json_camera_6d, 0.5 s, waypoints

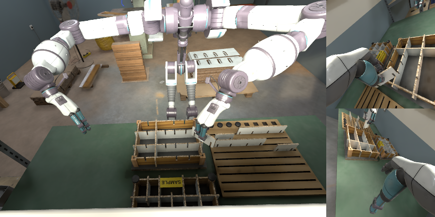R -421 66 794, 5 70 71, 75 44 -49, 119, tips 21 -14 152, 30 130 154, 6 130 155. L 178 107 702, 4 73 68, 67 -52 53, 1, tips 21 -47 153, 30 -69 154, 6 -69 155. Base. Camera 772, -6 -70 -71
{"right": {"position": [-0.421, 0.066, 0.794], "rotation": [0.655, -0.560, 0.507, 0.754, 0.437, -0.491], "gripper": 0.119, "thumb": [0.021, -0.014, 0.152], "index": [0.030, 0.130, 0.154], "middle": [0.006, 0.130, 0.155]}, "left": {"position": [0.178, 0.107, 0.702], "rotation": [-0.743, -0.434, 0.509, 0.668, -0.523, 0.529], "gripper": 0.001, "thumb": [0.021, -0.047, 0.153], "index": [0.030, -0.069, 0.154], "middle": [0.006, -0.069, 0.155]}, "base": [0.000, 0.000, 0.000]}

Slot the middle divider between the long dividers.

{"right": {"position": [-0.421, 0.067, 0.794], "rotation": [0.655, -0.561, 0.506, 0.753, 0.437, -0.491], "gripper": 0.119, "thumb": [0.021, -0.014, 0.152], "index": [0.030, 0.130, 0.154], "middle": [0.006, 0.130, 0.155]}, "left": {"position": [0.085, 0.092, 0.727], "rotation": [-0.288, -0.667, 0.687, 0.957, -0.211, 0.197], "gripper": 0.000, "thumb": [0.023, -0.060, 0.149], "index": [0.030, -0.062, 0.152], "middle": [0.006, -0.065, 0.153]}, "base": [0.000, 0.000, 0.000]}
